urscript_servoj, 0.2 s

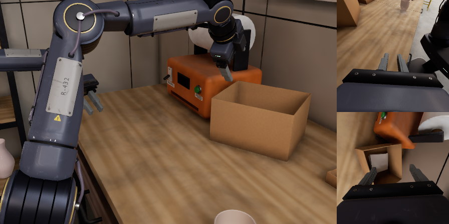R joints -28 41 -89 64 -126 -60 -129, 617 -452 1129, 65 -16 -74, 72 -18 67, 95. L joints 10 59 47 66 0 76 90, 505 -53 977, -38 -76 -53, -89 45 0, 25. Torso joints 444. Camera -334 -585 1383, 87 30 -40, 33 -94 0
servoj([-0.4945, 0.7146, -1.5614, 1.1174, -2.1947, -1.0473, -2.2461]) # right
rq_move(36) # right
servoj([0.1801, 1.0371, 0.8166, 1.1584, 0.0069, 1.3215, 1.5670]) # left
rq_move(197) # left
set_torso([0.444])

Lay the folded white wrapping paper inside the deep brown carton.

halt
